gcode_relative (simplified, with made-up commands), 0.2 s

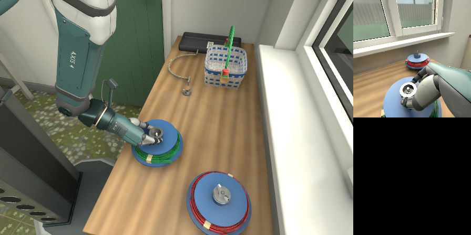R 444 -77 90, 64 37 -68, 47 -88 -4, 24, tips 15 20 124, 15 72 125, 6 45 63. Camera 471 -427 552, 8 66 -75, 99 -10 1

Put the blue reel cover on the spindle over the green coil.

G91 G1 X0.6 Y-0.3 Z-5.5 A-1.2 B-0.7 C0.7 S8.1
